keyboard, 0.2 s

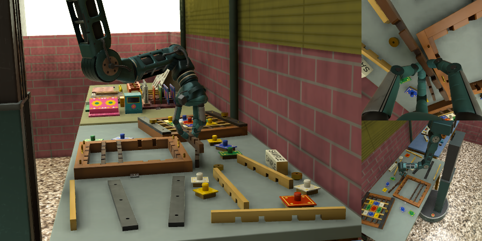R 28 337 1546, 1 100 0, -66 1 75, 6, tips 0 -6 151, 18 11 151, -6 3 151. Base. Camera 438, -1 19 98, 100 3 0

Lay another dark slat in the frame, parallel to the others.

> a35 r2 w30 e1 x6
